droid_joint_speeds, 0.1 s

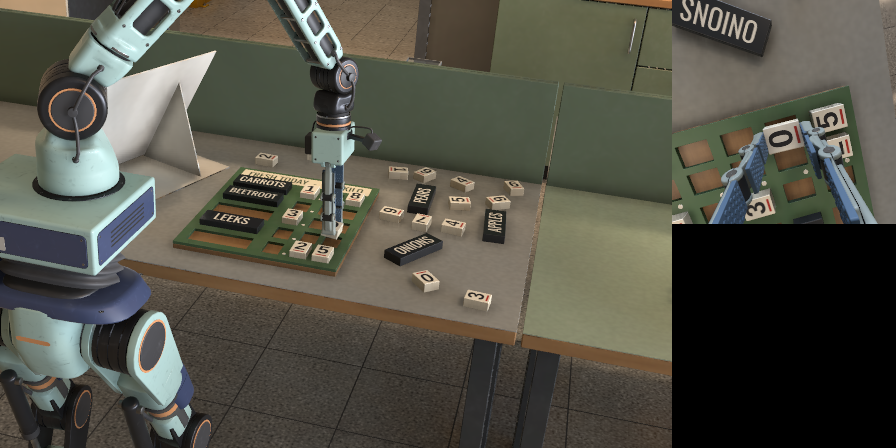R joints 62 36 15 110 -25 37 -120, 311 -368 64, -7 -6 -100, -100 -1 7, 43. Torso joints 384. Base. Camera -1235 -748 850, 87 21 -45, 26 -96 6

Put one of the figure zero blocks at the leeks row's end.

[-0.02, 0.06, -0.04, 0.06, -0.07, -0.17, 0.03, 0.76, 0.000, 0.000, 0.000, 0.00]
